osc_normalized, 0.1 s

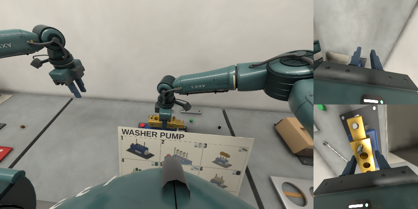R 459 9 127, 0 0 -100, -100 0 0, 54. L 468 372 270, 0 1 -100, 100 0 0, 28. Base. Head 6 45. Camera 110 9 590, 70 8 -71, 11 -99 0

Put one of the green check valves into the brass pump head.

[0.000, 0.000, 0.000, 0.000, 0.000, 0.000, 0.02, 0.000, 0.000, 0.000, 0.000, 0.000, 0.000, 0.49, 0.000, 0.000, 0.000, 0.000, 0.000]
